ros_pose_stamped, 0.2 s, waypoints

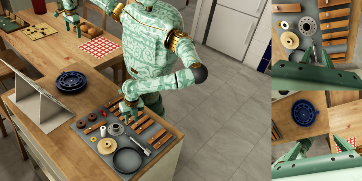R 352 -342 305, 0 0 -100, 0 -100 0, 110. L 470 305 128, 0 -1 -100, -93 36 0, 35. Base. Camera 1035 870 1033, -54 -52 -66, -71 70 4
right_pose: {position: {x: 0.3520, y: -0.3422, z: 0.3055}, orientation: {x: -1.000, y: 0.000, z: 0.001, w: 0.000}}
right_gripper: {position: 0.1100}
left_pose: {position: {x: 0.4702, y: 0.3054, z: 0.1283}, orientation: {x: 0.567, y: -0.824, z: 0.002, w: 0.002}}
left_gripper: {position: 0.0350}
base: {forward: 0.0000, left: 0.0000, turn_left: 0.000}

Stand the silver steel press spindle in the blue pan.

right_pose: {position: {x: 0.3521, y: -0.3423, z: 0.3054}, orientation: {x: -1.000, y: 0.000, z: 0.001, w: 0.000}}
left_pose: {position: {x: 0.4788, y: 0.3518, z: 0.0988}, orientation: {x: 0.637, y: -0.771, z: 0.003, w: -0.002}}
left_gripper: {position: 0.0290}
base: {forward: 0.0000, left: -0.0001, turn_left: 0.000}
